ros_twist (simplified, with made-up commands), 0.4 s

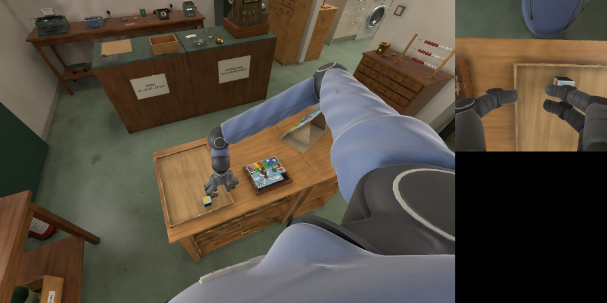R 540 -231 94, 1 0 -100, 14 99 0, 44, tips 0 -34 159, 15 33 160, -15 33 160. Base. Head -28 50. Camera 125 -44 960, 56 -30 -77, -47 -88 0

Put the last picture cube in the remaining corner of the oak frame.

twist: {linear: {x: 0.031, y: 0.182, z: -0.056}, angular: {x: 0.00, y: 0.00, z: -0.01}}
gripper: {position: 0.044}
thumb: {thumb_x: 0.000, thumb_y: 0.000, thumb_z: 0.000}
index: {index_x: 0.000, index_y: 0.000, index_z: 0.000}
middle: {middle_x: 0.000, middle_y: 0.000, middle_z: 0.000}
cmd_vel: {linear: {x: 0.000, y: 0.000}, angular: {z: 0.000}}
head: {pan: 0.00, tilt: 0.00}
